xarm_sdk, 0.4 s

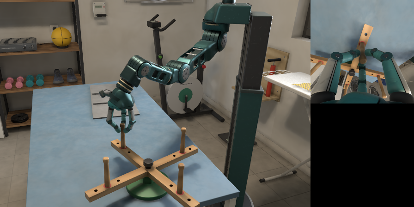R 406 558 163, 0 -1 -100, -79 -61 1, 14, tips 0 -15 152, 14 8 152, -13 7 152. Base. Camera 133 1463 673, 15 -91 -40, -99 -17 2
arm.set_servo_cartesian([406.3, 558.2, 163.0, 179.6, -0.3, -52.3])
arm.set_gripper_position(79)
arm.move_thumb(0.0, -14.7, 151.5)
arm.move_index(14.0, 8.1, 152.3)
arm.move_middle(-12.7, 7.3, 152.2)
base.move(0.0, 0.0, 0.0)

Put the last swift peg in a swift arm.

arm.set_servo_cartesian([406.4, 558.5, 182.9, 179.6, -0.3, -52.3])
arm.set_gripper_position(159)
arm.move_thumb(0.0, -23.1, 152.0)
arm.move_index(21.1, 11.8, 152.2)
arm.move_middle(-20.8, 11.9, 152.0)
